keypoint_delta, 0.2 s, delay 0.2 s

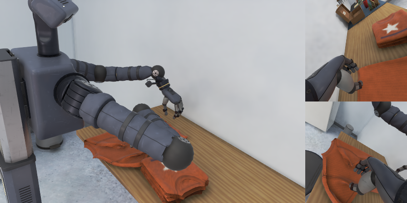R -61 677 1004, 1 100 0, -34 0 94, 36, tips 15 21 125, 21 72 125, 4 72 125, -13 73 121, -28 74 110. L 127 638 1203, 0 100 0, -83 0 56, 34, tips 15 -22 124, 21 -71 125, 4 -71 125, -13 -72 121, -28 -74 109. Base. Camera 769, 2 43 90, 100 -6 0

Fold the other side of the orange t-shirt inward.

R507502475497501494503501506t500500500i500500500m500500500r500500500l500500500 L535528490496501501504501498t500500500i500500500m500500500r500500500l500500500
